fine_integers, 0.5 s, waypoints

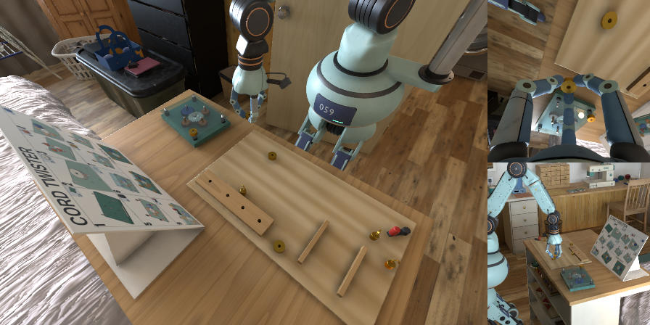R 340 -150 895, 1 0 -100, 99 -11 1, 19, tips 0 -18 146, 15 8 146, -15 9 146. Base. Camera 741 173 1306, -47 -42 -78, -64 76 -2
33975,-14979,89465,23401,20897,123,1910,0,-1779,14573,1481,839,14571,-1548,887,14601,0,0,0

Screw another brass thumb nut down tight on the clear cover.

34518,-19454,89765,15360,27359,-21,440,0,-508,13968,-192,85,13669,177,-60,13590,0,0,0
